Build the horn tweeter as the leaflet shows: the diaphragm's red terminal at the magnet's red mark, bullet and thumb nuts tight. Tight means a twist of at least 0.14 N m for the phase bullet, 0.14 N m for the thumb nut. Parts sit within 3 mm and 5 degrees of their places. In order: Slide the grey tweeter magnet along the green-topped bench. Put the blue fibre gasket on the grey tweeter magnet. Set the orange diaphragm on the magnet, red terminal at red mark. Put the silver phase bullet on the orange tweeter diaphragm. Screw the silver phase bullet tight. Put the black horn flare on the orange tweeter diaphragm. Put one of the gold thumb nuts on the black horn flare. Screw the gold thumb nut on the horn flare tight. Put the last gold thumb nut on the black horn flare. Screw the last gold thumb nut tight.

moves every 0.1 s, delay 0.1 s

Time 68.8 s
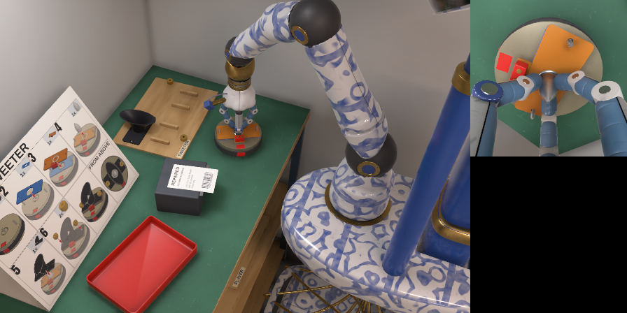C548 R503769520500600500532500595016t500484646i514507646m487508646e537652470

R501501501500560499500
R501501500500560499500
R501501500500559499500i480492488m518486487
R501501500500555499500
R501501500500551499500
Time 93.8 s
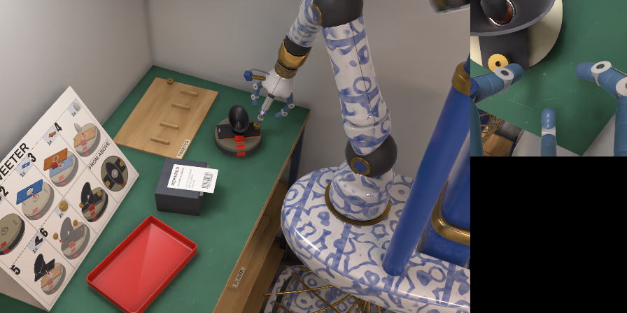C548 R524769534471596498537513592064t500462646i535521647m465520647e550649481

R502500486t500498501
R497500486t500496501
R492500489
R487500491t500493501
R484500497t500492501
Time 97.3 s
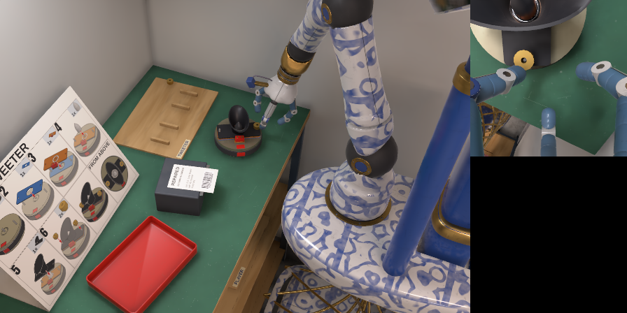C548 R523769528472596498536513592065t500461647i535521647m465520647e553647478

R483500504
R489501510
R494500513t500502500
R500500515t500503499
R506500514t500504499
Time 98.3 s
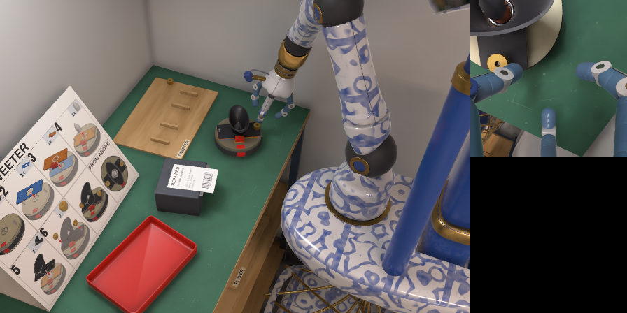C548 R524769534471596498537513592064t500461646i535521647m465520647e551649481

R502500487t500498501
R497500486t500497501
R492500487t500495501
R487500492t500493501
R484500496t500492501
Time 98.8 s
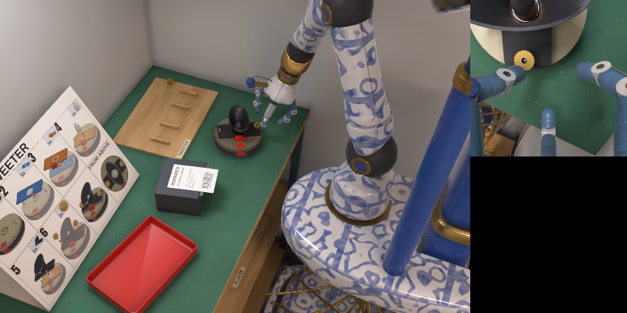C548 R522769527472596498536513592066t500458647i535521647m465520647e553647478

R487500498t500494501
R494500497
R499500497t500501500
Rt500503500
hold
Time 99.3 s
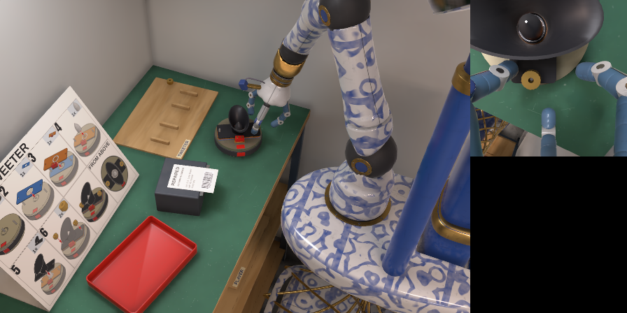C548 R519769526472596498537513592066t500458647i535521647m465520647e552647477

Rt500502500
hold
R500500502
R500500504
R497500507
R494499511
R495499515
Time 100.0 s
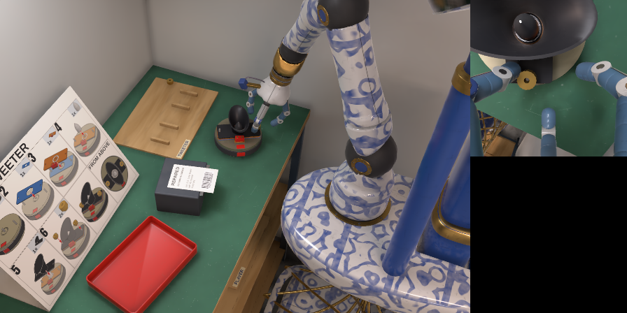C548 R518769528472596497537513592067t500457647i535521647m465520647e550648479

R500500516t500503499
R507500514
R512500511t500506499
R516500504
R518500497t500504499
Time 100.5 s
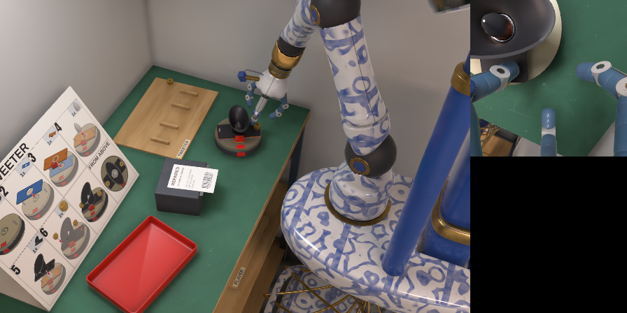C548 R520769535472596498538513592066t500459646i535521647m465520647e549649482

R514500490
R508500487t500499500
R501500486t500498501
R496500486t500497501
R490500488500500500500t500496501
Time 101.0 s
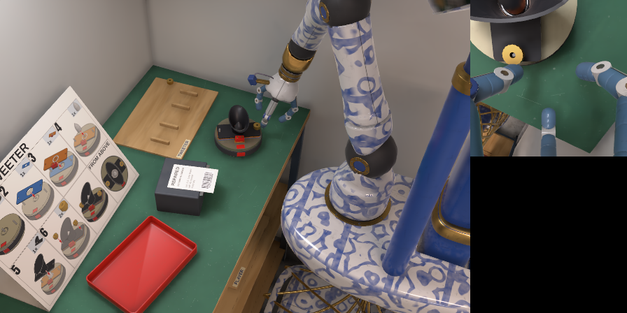C548 R525769530471596498537513592063t500463646i535521647m465520647e553647479

R485500492t500494501
R483500500t500494501
R485501507
R490500512
R496499514t500501500
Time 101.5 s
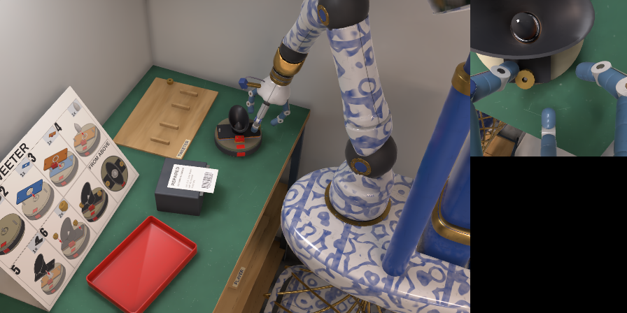C548 R517769530472596498537513592068t500456647i535521647m465520647e550648479

R503500515t500502500
R508500514
R514500509t500506499
R517500503t500507499
R518500494t500505499
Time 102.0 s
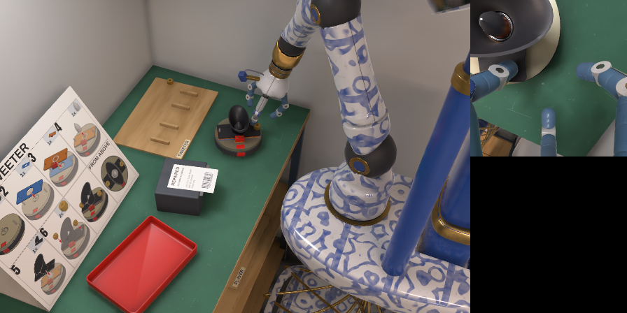C548 R520769536471596498538513592066t500458647i535521647m465520647e550649482

R513500488
R505500486t500499500
R499500485
R493500487
R489500489t500495501
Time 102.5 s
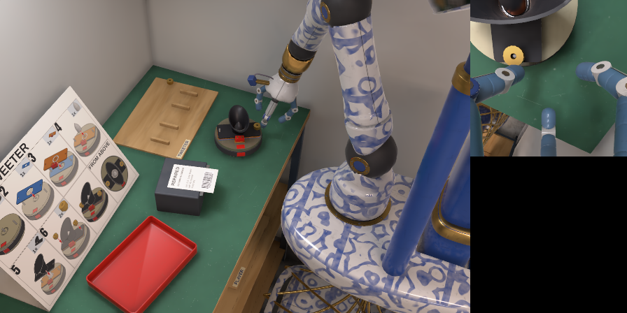C548 R524769529471596498537513592063t500464646i535521647m465520647e553647479

R484500495t500493502
R482500502t500494501e488503499
R486500509
R492500513
R499500515t500502500
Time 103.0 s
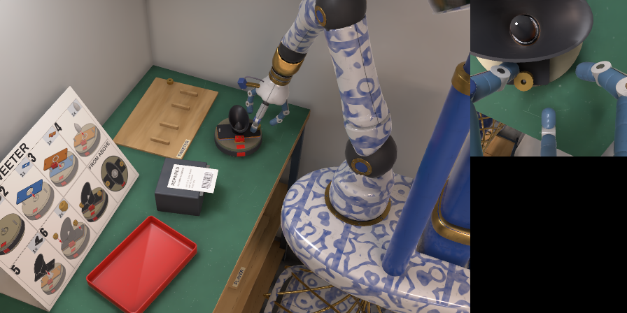C548 R517769530472596498537513592068t500456647i535521647m465520647e549649479

R504500514t500503500
R510500512t500505500
R515500508t500506499
R518500500t500506499
R517500492t500504499
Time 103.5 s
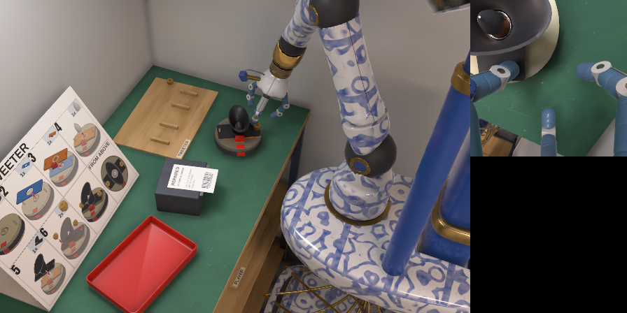C548 R522770535471596498538513592065t500460646i535521647m465520647e549649482

R510500487t500501500
R503500486t500499500
R497500486
R492500487t500495501
R487500491t500493501
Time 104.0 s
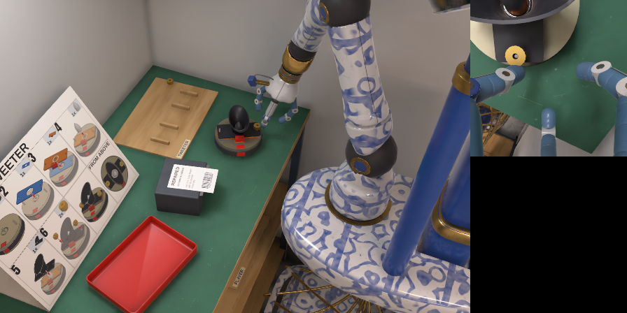C548 R524770529471596498537513592062t500464645i535521647m465520647e552647478

R483500496t500491502
R484500502t500492502
R489500507t500497501
R495500508t500501500
R497500509t500503499
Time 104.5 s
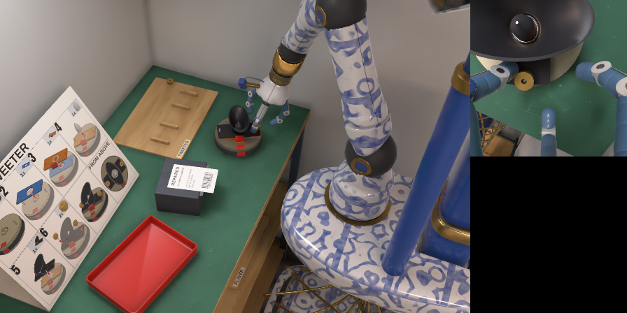C548 R518770529472596498537513592068t500455648i535521647m465520647e549648479

R499500509t500504499
R502499509t500505499
R503499508t500507499
R504500508t500509499
R502500508t500510499
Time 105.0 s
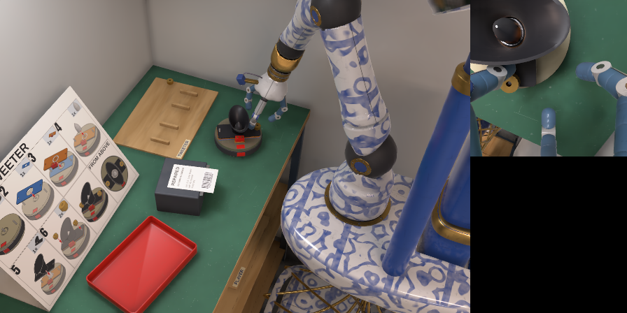C548 R517770533471596498537513592069t500454647i535521647m465520647e548649481

R499500507t500510499
R495500499
R492500488t500499500
R497500481t500496500
R505499480
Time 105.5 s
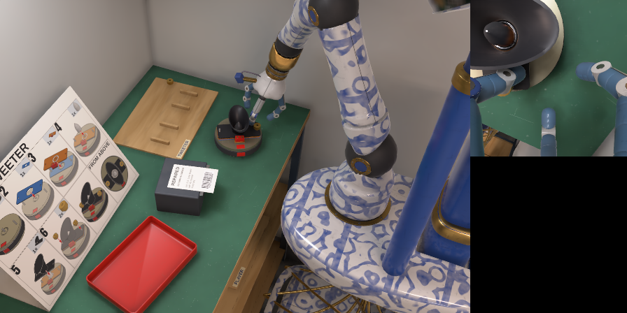C548 R516770532471596498537513592063t500463646i535521647m465520647e548649479

R514499485t500497500
R519500491
R514500500
R505500505
R497500505
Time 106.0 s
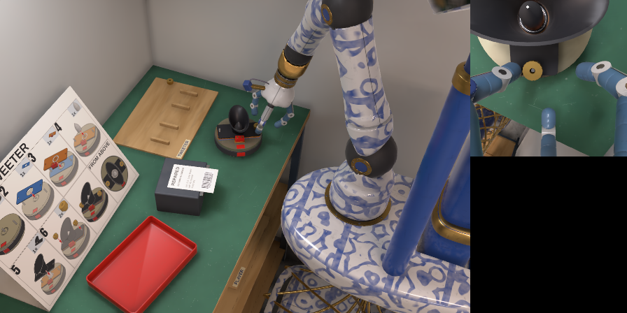C548 R522770527471596498537513592066t500459646i535521647m465520647e552647478

R493500503
R490500504t500502500
R490500506
R493500508t500504500
R496500509t500505500
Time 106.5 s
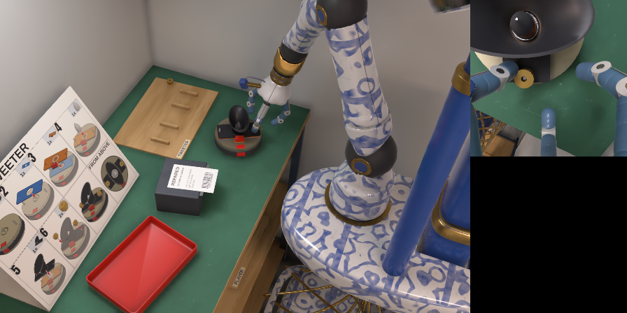C548 R518770529472596498537513592068t500456647i535521647m465520647e550648479

R499500510t500506500
R501500509t500507500
R503499509t500509499
R504499509
R502500509t500512498
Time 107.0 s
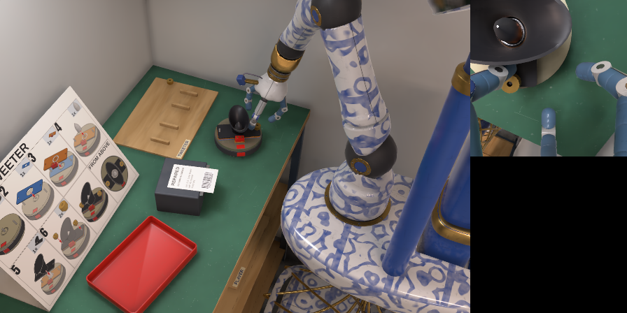C548 R517769533471596498537513592069t500454648i535521647m465520647e548649481

R500501507t500510498
R495500499t500508498
R491500488t500498500
R498500480t500494501
R507500478
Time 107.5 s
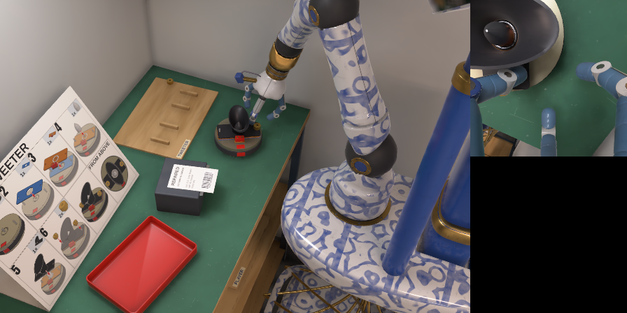C548 R516770532471596498537513592062t500464646i535521647m465520647e549649479

R508499485
hold
hold
hold
R501500497500498501500t500503500i498498500m502499500
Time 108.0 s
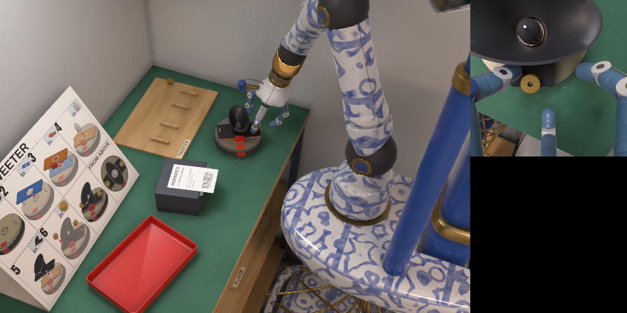C548 R518770527471596498537513592065t500459647i535521647m465520647e551647477

R501499495499496501500t500504499i494497499m506497499
R500499495499495502500t500515496i481489494m519489494
R499499495499494503500t500503500i497498500m503498500
R498499495499493503500t500502501i498499501m502499501
R498499496500493503500t500500502i500500503m499500503
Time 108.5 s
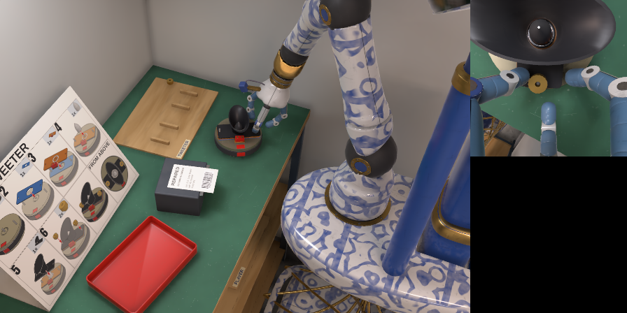C548 R518769524468595495529515595044t500468645i525514645m475514645e552647478

R499499497500493503500t500503501i498499501m502499501
R500499497499493503500t500504500i496498500m503498500
R500499497499495502500t500504500i496498500m504498500
R499499498499496501500t500505500i496497500m504498500
Rt500504500i496498500m504498500
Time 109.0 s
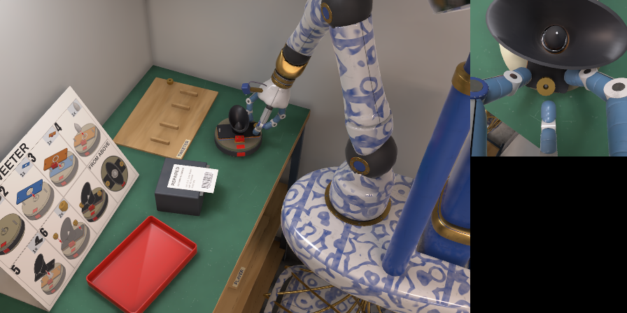C548 R517769522465593490517517597037t500473646i522513647m477513646e553647479

Rt500504500i497498500m504498500
Ri497498499m503498499
Rt500511496i486492494m513492494
Rt500501500i499500500m501499500
Rt500505499i494497498m505497498
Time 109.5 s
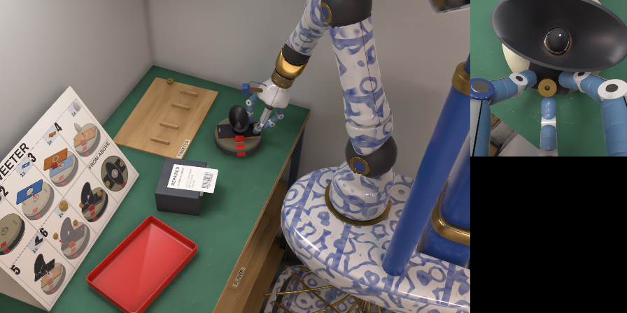C548 R517769522465593489516517597018t500481645i514508644m486508644e553647479

Rt500497502i505503502m495503503
Ri504502502
Ri505503502
Ri502501501
hold
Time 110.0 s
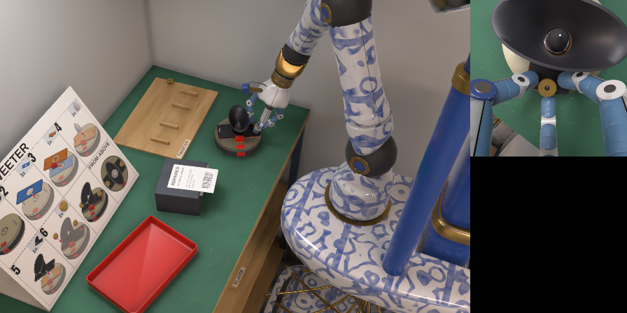C548 R517769522465593489516517597027t500478647i518511647m482510646e553647479

hold
Rt500505500i496497500m504498500
hold
Rt500505500i496497500m504498500
Rt500501500i495497500m504497500
Ri495498500m504497500
Rt500506498i494497497m506496497
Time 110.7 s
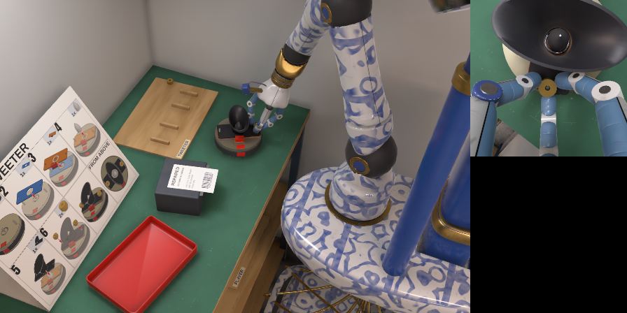C548 R517769522465593489516517597018t500482647i514508647m486508647e553647479

Rt500517492i482490488m518490488
R500500499t500526485i472483477m528484477
Rt500528483i470482475m530482475
R500499500500501501500t500527483
R500499499500506501500i472481475m528482477
R501499499500514500500
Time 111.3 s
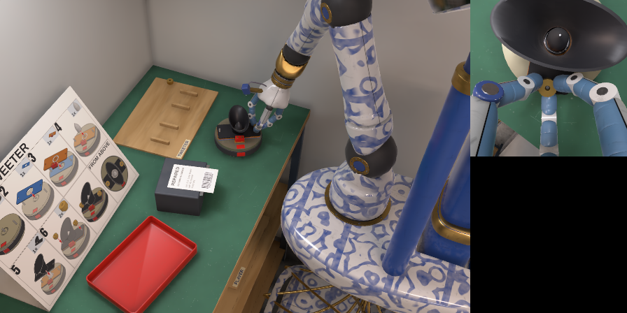C548 R517769522465593490519517597013t500484646i511508646m489508645e553647479

R501499499500521500500
R500499499500527501500
R500499498500528501500m525480478
R500499499500527500500
R500499499500520500500i470483474m523479479
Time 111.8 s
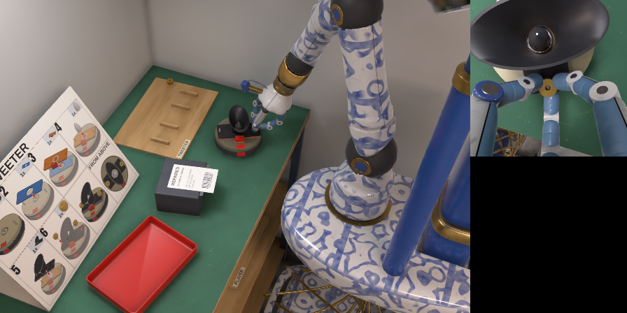C548 R517769522464593507559517579012t500485646i513506646m492509644e557644473

R500499500500511500500
Rt500526484i468484474m521477480
hold
hold
Rt500514493i482491489m512489492
Rt500501500i500499500m501500500
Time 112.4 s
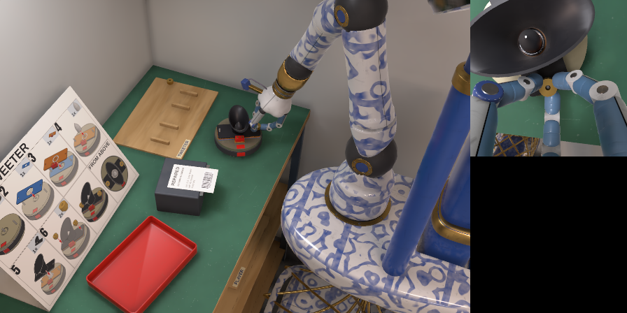C548 R517769521465593510566517573013t500484646i514506646m492510644e558644472

Rt500499500i501500500m499500500
Rt500499500i501501500m499500500
Rt500498499i501501499m499500499
Rt500498499i502501499m498501499
Rt500498499
Rt500498500i502501500m498501500
R500500500500492500500t500499500i502502500
